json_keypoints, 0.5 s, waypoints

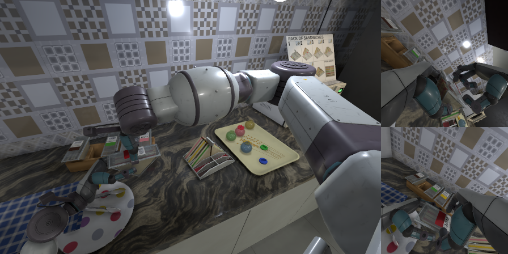R 614 -103 211, 1 8 -100, 98 -19 0, 30, tips 24 23 134, 24 93 135, 8 54 92. L 617 -84 168, -21 -98 2, -98 21 0, 52, tips 21 -22 153, 30 -94 155, 5 -94 154. Base. Head -34 35. Camera 175 -50 596, 68 -46 -57, -56 -83 0
{"right": {"points": [612.5, -112.5, 330.3, 589.8, -98.2, 210.7, 638.8, -107.6, 210.6], "thumb": [23.9, 23.4, 133.7], "index": [24.3, 92.9, 135.3], "middle": [8.4, 54.4, 92.3]}, "left": {"points": [642.5, 33.7, 165.9, 582.5, -76.2, 168.0, 652.5, -91.1, 168.1], "thumb": [21.2, -22.1, 153.2], "index": [29.6, -93.7, 154.8], "middle": [5.5, -94.4, 154.2]}, "base": [0.0, 0.0, 0.000], "head": [-0.598, 0.607]}

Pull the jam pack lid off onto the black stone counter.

{"right": {"points": [612.5, -107.7, 330.9, 588.2, -102.2, 210.9, 637.0, -111.6, 210.9], "thumb": [23.9, 23.4, 133.6], "index": [24.0, 92.9, 135.2], "middle": [8.4, 54.5, 92.6]}, "left": {"points": [642.2, 33.9, 166.0, 589.3, -77.5, 168.2, 645.1, -89.4, 168.3], "thumb": [26.2, -60.1, 142.2], "index": [29.2, -66.5, 148.5], "middle": [6.0, -81.2, 150.9]}, "base": [-0.1, 0.0, 0.000]}
